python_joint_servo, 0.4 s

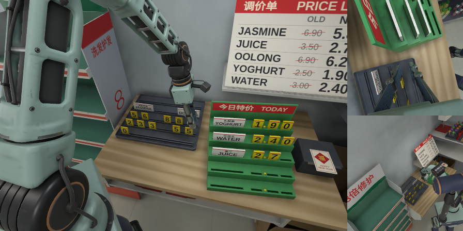R joints -42 32 -15 110 -6 36 -101, 473 187 140, 15 -15 -98, -71 -70 0, 26. Torso joints 436. Base. Camera 155 -230 658, 36 64 -68, 85 -53 -5
arm.servo_j([-0.732, 0.551, -0.267, 1.917, -0.105, 0.635, -1.756])
arm.gripper.move(0.026)
torso.move(0.436)
base.move(0.000, 0.000, 0.000)

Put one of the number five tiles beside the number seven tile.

arm.servo_j([-0.798, 0.706, -0.260, 1.819, -0.113, 0.589, -1.646])
